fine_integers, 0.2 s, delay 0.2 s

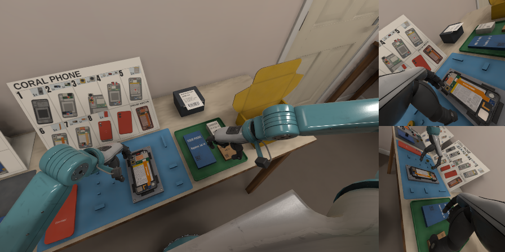R 335 -238 101, -4 -1 -100, 81 58 -3, 40, tips 15 9 116, 15 85 117, 6 44 74. L 430 78 67, -14 -8 -99, -93 36 10, 69, tips 15 -5 124, 21 -88 125, 4 -90 125. Base. Head -23 52. Camera 127 -29 587, 57 -24 -78, -39 -92 0
33529,-23790,10059,-14227,-27700,388,3991,1492,917,11563,1482,8459,11689,638,4357,7407,43022,7828,6699,16958,-24512,-159,6935,1535,-505,12431,2099,-8837,12524,415,-9044,12516,0,0,0,-3997,9001

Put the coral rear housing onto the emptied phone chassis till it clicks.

33522,-23819,10047,-14230,-27699,398,4025,1485,909,11562,1482,8441,11687,640,4358,7419,41347,15958,6635,10753,-28517,-378,6731,1535,-554,12429,2109,-8762,12524,415,-8817,12518,5,14,3,-3991,9001
